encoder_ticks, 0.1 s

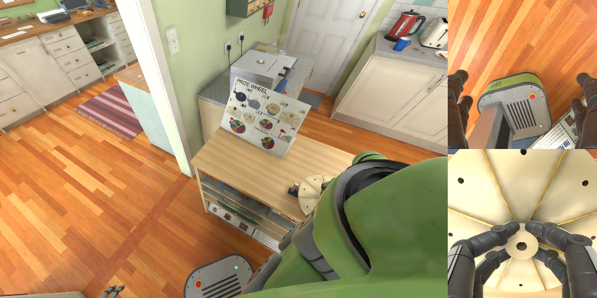R joints 69 -34 75 69 125 140 14, 203 -524 938, 0 -2 -100, 74 68 -1, 5, tips 19 -10 143, 18 11 143, -18 17 145, -18 -20 146. L joints 70 -23 16 84 153 92 -115, 165 424 681, 0 0 -100, 95 -30 0, 126, tips 18 74 147, 18 -74 147, -18 -74 147, -18 74 147. Torso joints 773. Base. Head -20 52. Camera 101 -27 1613, 58 -21 -79, -34 -94 0
2835,1661,2903,2835,3475,3644,2206,5,19,-10,143,18,11,143,-18,17,145,-18,-20,146,2842,1787,2234,3004,3786,3098,739,126,18,74,147,18,-74,147,-18,-74,147,-18,74,147,773,0,0,2048,1821,2641

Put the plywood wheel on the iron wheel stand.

2834,1665,2895,2837,3480,3638,2211,0,18,-1,138,18,-7,134,-18,-8,133,-18,8,133,2842,1787,2234,3004,3786,3098,738,126,18,74,147,18,-74,147,-18,-74,147,-18,74,147,773,0,0,2048,1821,2641
